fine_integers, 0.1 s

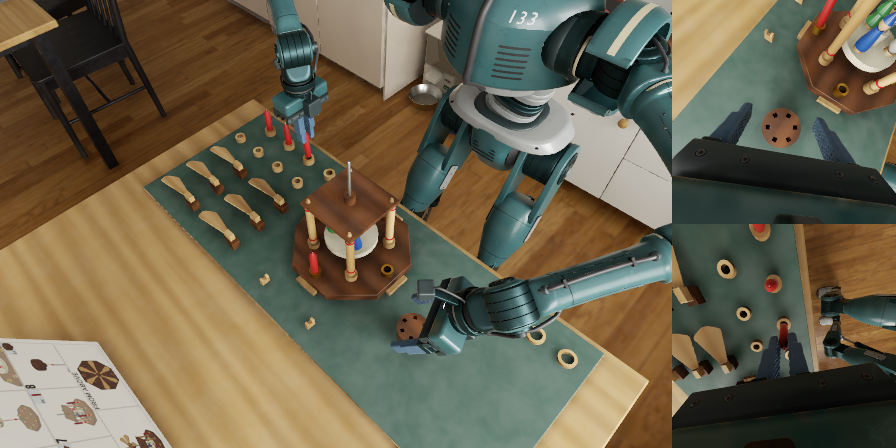R 374 -239 94, 0 0 -100, -100 -1 0, 12. L 541 211 69, 21 -59 -78, -94 -35 1, 85. Base. Camera 864 421 833, -39 -46 -79, -72 69 -5
37426,-23941,9358,-22313,22102,76,1244,54068,21080,6905,21779,-15063,7511,8536,0,0,0

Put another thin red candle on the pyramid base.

37388,-22513,11884,-22313,22107,86,28,54065,21086,6900,21781,-15062,7509,8536,1,0,0
